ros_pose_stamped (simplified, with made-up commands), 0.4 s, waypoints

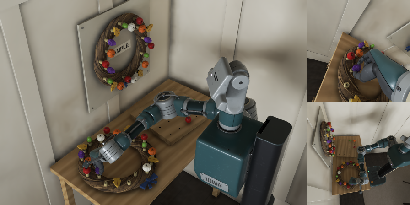R 547 134 85, 2 -1 -100, 94 -35 2, 13, tips 15 28 124, 15 67 125, 7 44 66, -10 42 58, -22 41 53. Base. Camera -247 903 1317, 43 -65 -62, -83 -56 0
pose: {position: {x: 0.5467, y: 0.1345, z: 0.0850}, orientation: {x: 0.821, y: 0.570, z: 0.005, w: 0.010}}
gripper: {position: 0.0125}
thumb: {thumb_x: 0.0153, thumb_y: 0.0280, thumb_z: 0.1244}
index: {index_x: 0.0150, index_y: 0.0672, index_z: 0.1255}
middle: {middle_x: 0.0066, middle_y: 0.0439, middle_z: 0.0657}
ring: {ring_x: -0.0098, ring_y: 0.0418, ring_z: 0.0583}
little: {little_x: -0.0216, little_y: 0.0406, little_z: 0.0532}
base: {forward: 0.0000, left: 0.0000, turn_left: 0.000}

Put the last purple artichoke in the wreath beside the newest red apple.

pose: {position: {x: 0.5468, y: 0.1349, z: 0.0799}, orientation: {x: 0.821, y: 0.570, z: 0.006, w: 0.010}}
gripper: {position: 0.0000}
thumb: {thumb_x: 0.0158, thumb_y: 0.0295, thumb_z: 0.1239}
index: {index_x: 0.0150, index_y: 0.0652, index_z: 0.1250}
middle: {middle_x: 0.0065, middle_y: 0.0439, middle_z: 0.0656}
ring: {ring_x: -0.0099, ring_y: 0.0411, ring_z: 0.0589}
little: {little_x: -0.0210, little_y: 0.0404, little_z: 0.0540}
base: {forward: 0.0001, left: 0.0001, turn_left: 0.000}
